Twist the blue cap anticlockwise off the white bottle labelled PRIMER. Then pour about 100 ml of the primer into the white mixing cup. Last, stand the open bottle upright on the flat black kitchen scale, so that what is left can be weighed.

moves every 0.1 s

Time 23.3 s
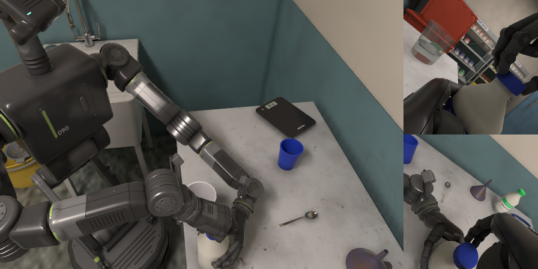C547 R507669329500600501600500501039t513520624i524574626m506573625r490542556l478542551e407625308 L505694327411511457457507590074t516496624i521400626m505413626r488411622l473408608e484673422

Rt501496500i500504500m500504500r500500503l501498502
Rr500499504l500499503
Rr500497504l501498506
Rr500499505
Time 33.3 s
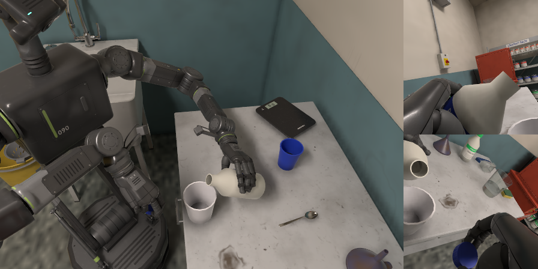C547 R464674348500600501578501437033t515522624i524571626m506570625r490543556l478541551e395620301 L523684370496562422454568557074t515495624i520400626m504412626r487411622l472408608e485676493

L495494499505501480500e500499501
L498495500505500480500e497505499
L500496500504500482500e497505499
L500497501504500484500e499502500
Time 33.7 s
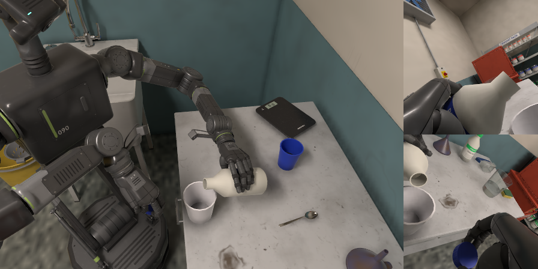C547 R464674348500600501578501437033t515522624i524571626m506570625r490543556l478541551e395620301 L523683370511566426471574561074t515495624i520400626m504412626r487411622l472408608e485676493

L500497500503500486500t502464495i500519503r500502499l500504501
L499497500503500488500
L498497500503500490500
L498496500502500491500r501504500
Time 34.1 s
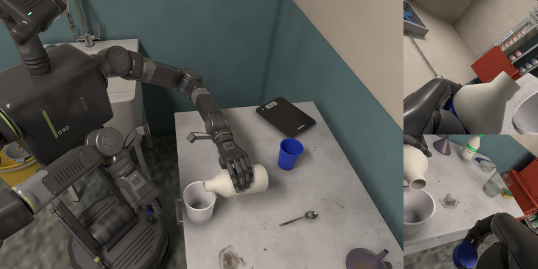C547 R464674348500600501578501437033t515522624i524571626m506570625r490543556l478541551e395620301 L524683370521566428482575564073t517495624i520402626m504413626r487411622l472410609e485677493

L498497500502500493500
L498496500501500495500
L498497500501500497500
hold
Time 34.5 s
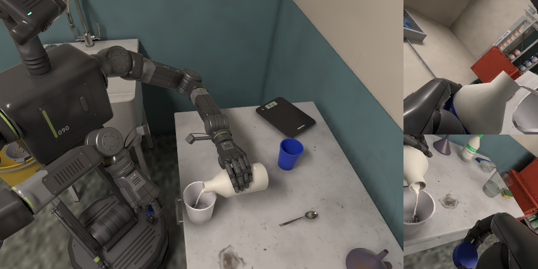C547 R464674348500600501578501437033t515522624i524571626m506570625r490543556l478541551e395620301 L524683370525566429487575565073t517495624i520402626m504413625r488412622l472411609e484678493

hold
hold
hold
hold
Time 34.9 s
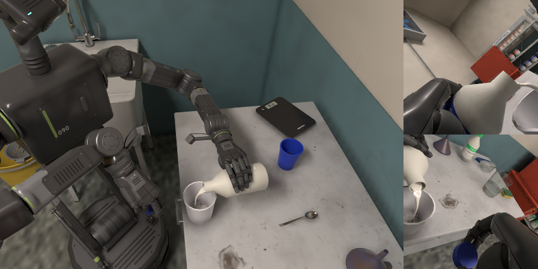C547 R464674348500600501578501437033t515522624i524571626m506570625r490543556l478541551e395620301 L524683370525566429487575565073t517495624i520402626m504413625r488412622l472411609e484678493

L498498501
hold
hold
hold
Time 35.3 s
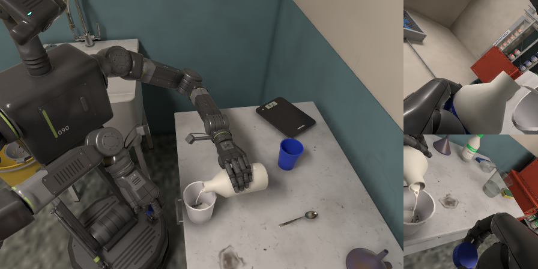C547 R464674348500600501578501437033t515522624i524571626m506570625r490543556l478541551e395620301 L524683370525566429487575565073t517495624i520402626m504413625r488412622l472411609e484678493

L499497500
hold
hold
Rm501490497
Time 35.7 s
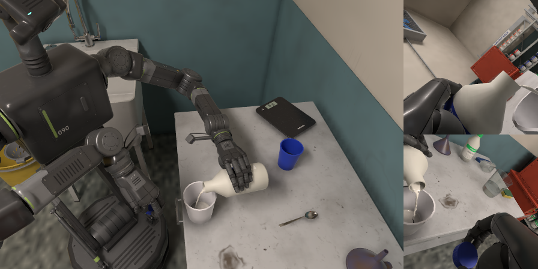C547 R464674348500600501578501437033t515522624i524571626m506570625r490543556l478541551e395620301 L524683370525566429487575565073t517495624i520402626m504413625r488412622l472411609e484677493

hold
hold
hold
hold
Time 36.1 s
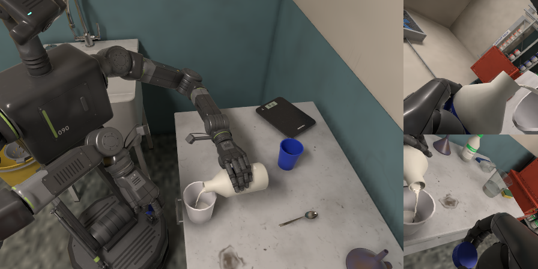C547 R464674348500600501578501437033t515522624i524571626m507570625r490543556l478541551e395620301 L524683370525566429487575565073t517495624i520402626m504413625r488412622l472411609e484677493

hold
hold
hold
hold
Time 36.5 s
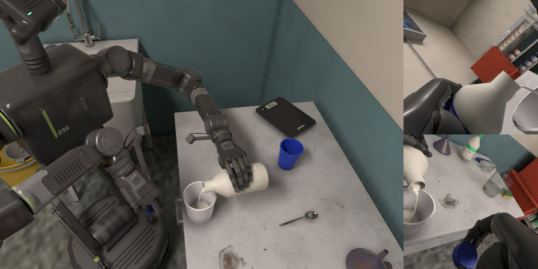C547 R464674348500600501578501437033t515522624i524571626m507570625r490543556l478541551e395620301 L524683370525566429487575565073t517495624i520402626m504413625r488412622l472411609e484677493

hold
L498497500500500499500
L498497500501500498500
L498497500501500497500
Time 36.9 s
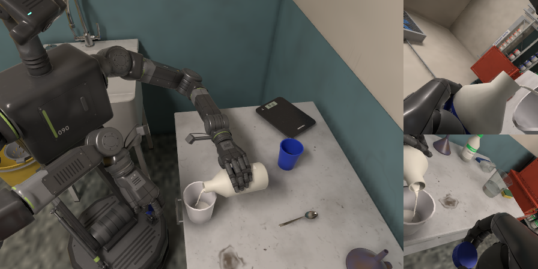C547 R464674348500600501578501437033t515522624i524571626m507570625r490543556l478541551e395620301 L524682370526566429488575565073t517495624i520402626m504413625r488412622l472411609e484678493

L498497500501500497500
hold
hold
L499497501500500499500
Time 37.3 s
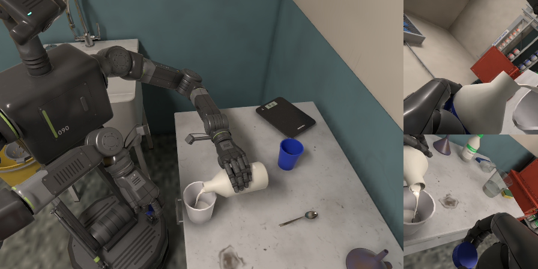C547 R464674348500600501578501437033t515522624i524571626m507570625r490543556l478541551e395620301 L524682370527566430489575566073t517495624i520402626m504413625r488412622l472411609e484678493

hold
hold
Rt503522494m499490497
hold
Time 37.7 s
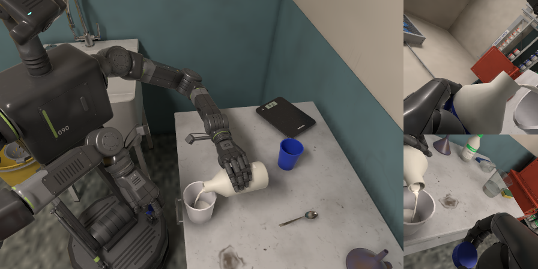C547 R464674348500600501578501437033t515522624i524571626m507570625r490543556l478541551e395620301 L524682370527565429489575565073t517495624i520402626m504413625r488412622l472411609e484678493

L498498500
hold
hold
hold
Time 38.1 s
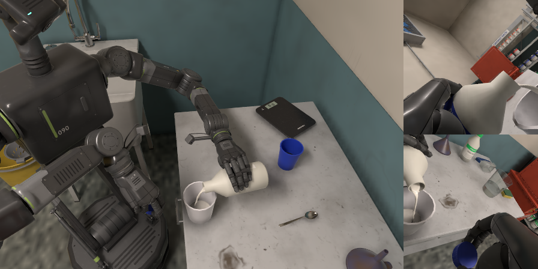C547 R464674348500600501578501437033t516522624i524571626m506570625r490543556l478541551e395620301 L524682370527565430489575565073t517495624i520402626m504413625r488412622l472411609e484678493

hold
hold
hold
hold
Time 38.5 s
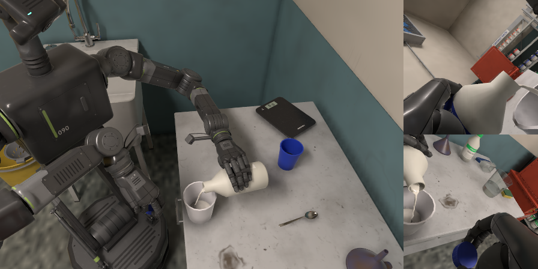C547 R464674348500600501578501437033t516522624i524571626m506570625r490543556l478541551e395620301 L524682370527565430489575565073t517495624i520402626m504413625r488412622l472411609e484678493

hold
hold
hold
hold
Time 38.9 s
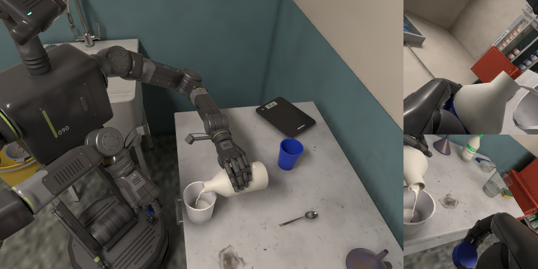C547 R464674348500600501578501437033t516522624i524571626m506570625r490543556l478541551e395620301 L524682370527565430489575565073t517495624i520402626m504413625r488412622l472411609e484678493

L498497500501500499500
L498497500501500498500
L498497500501500497500
hold
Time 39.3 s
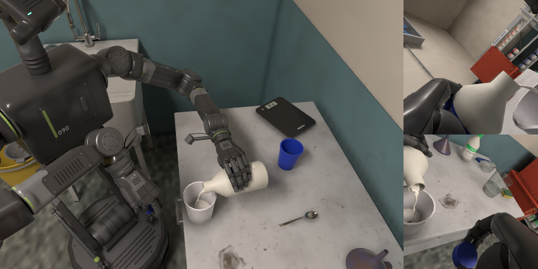C547 R464674348500600501578501437033t516522624i524571626m506570625r490543556l478541551e395620301 L524682370529565430491575566073t517495624i520402626m504413625r488412622l472411609e484678493

L498497500
L498497500500500499500
hold
L499498500
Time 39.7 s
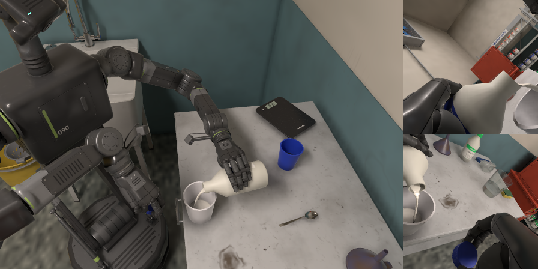C547 R464674348500600501578501437033t516522624i524571626m506570625r490543556l478541551e395620301 L524682370529565430492575566073t517495624i520402626m504413625r488412622l472411609e484678493

hold
hold
hold
hold
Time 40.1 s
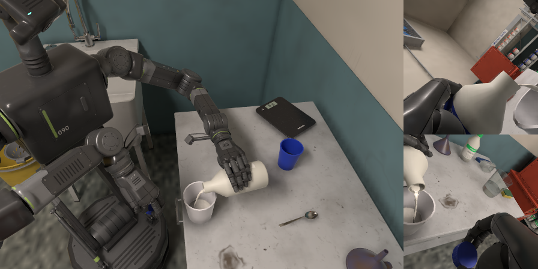C547 R464674348500600501578501437033t516522624i524571626m506570625r490543556l478541551e395620301 L524682370529565430492575566073t517495624i520402626m504413625r488412622l472411609e484678493

hold
L499499500499500506500
L500501501497500512500
L500502501496500516500
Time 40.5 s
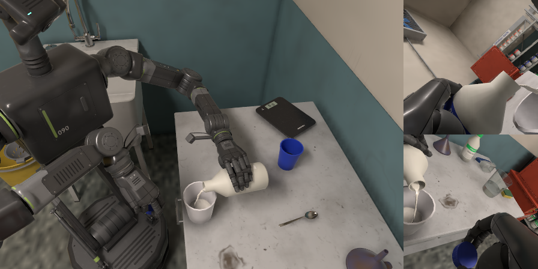C547 R464674348500600501578501437033t516522624i524571626m506570625r490543556l478541551e395620301 L524682370523566428484575564073t517495624i520402626m504413625r488412622l472411609e484677493

L499501500496500517500
L498500500496500517500
L497498500496500517500
L496498500496500516500
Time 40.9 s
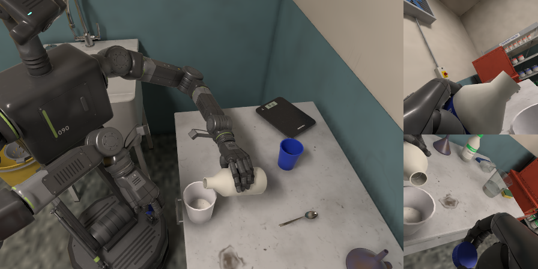C547 R464674348500600501578501437033t516522624i524571626m506570625r490543556l478541551e395620301 L523683370507565425467573560073t517495624i520402626m504413625r488412622l472411609e485675494

L496499499496500515500
L497500499498500510500
L498499500
hold
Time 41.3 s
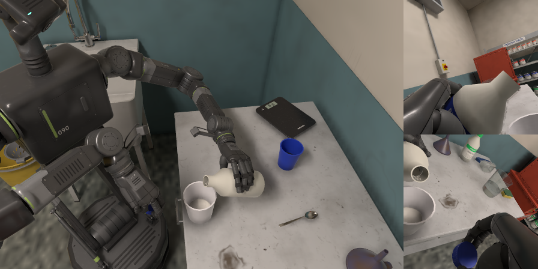C547 R464674348500600501578501437033t516522624i524571626m506570625r490543556l478541551e395620301 L522683370499564423458570558073t517495624i520402626m504413625r488412622l472411609e485676493

Rt501522494m500491497
hold
hold
hold
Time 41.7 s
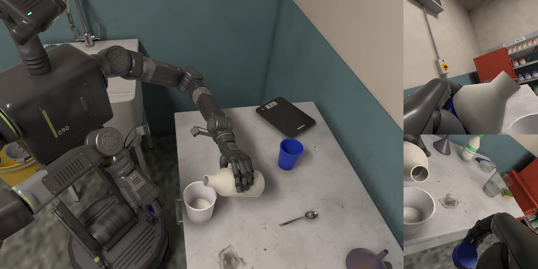C547 R464674348500600501578501437033t515522624i524571626m507570625r490543556l478541551e395620301 L522683370500564423458570558073t517495624i520402626m504413625r488412622l472411609e485676493

hold
hold
hold
hold
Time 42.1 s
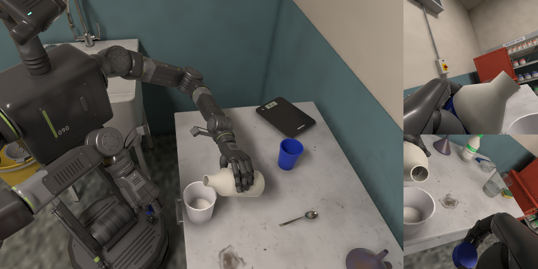C547 R464674348500600501578501437033t515522624i524571626m507570625r490543556l478541551e395620301 L522683370500564423458570558073t517495624i520402626m504413625r488412622l472411609e485676493

hold
R500497499 L499498500500500501500
R503495498 L499498500499500503500
R507492496 L500498500498500506500
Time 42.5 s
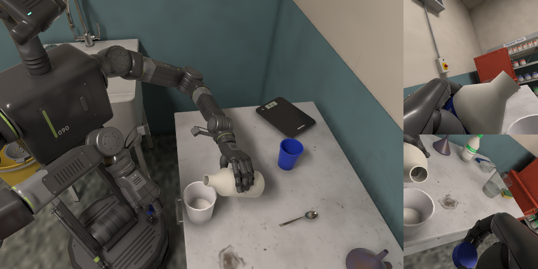C547 R465673348499600501578501437033t515522624i524571626m507570625r490543556l478541551e395620301 L522683370498563422456569557073t517495624i520402626m504413625r488412622l472411609e485676493

R510489495 L500498501498500509500
R513486494 L501498501497500513500
R515484493 L502498503496500515500
R519481492 L505497508495499516500
